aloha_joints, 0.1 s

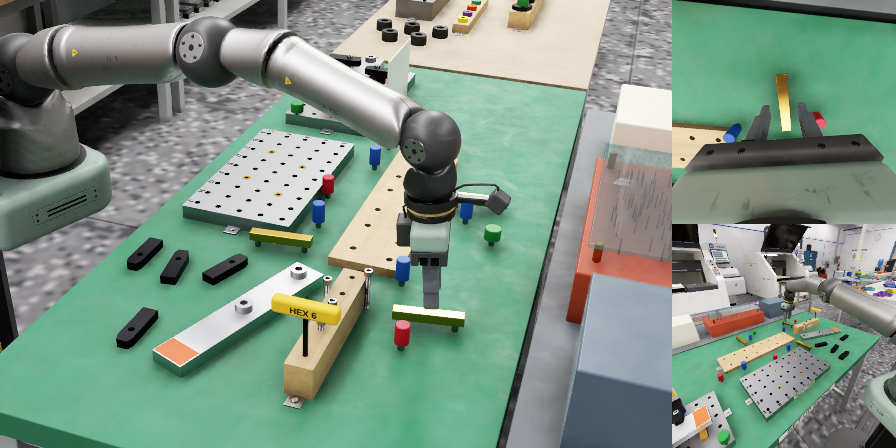R joints 75 71 -25 33 27 74 -29, 161 -738 884, 5 -8 -100, -87 -50 0, 39. Torso joints 500. Base. Camera -694 -1235 1547, 68 53 -50, 63 -78 3
[1.302, 1.234, -0.432, 0.583, 0.465, 1.290, -0.504, 0.35, 0.500, 0.000, 0.000, 0.000]

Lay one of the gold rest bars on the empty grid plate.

[1.300, 1.232, -0.431, 0.594, 0.465, 1.279, -0.508, 0.35, 0.500, 0.000, 0.000, 0.000]
